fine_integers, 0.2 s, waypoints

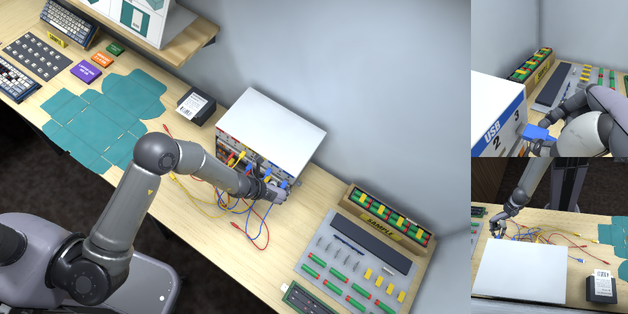R 506 -477 189, 68 -17 -71, -28 -96 -3, 5, tips 10 27 104, 14 51 105, 5 37 54, -8 36 48. Base. Camera 81 -424 1130, 44 12 -89, 36 -93 5
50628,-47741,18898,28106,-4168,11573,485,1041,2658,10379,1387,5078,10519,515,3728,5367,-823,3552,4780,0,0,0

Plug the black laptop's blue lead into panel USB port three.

50682,-47852,18893,28064,-4783,11587,0,1304,3266,10223,1453,4503,10338,514,3719,5509,-826,3529,4825,4,0,0
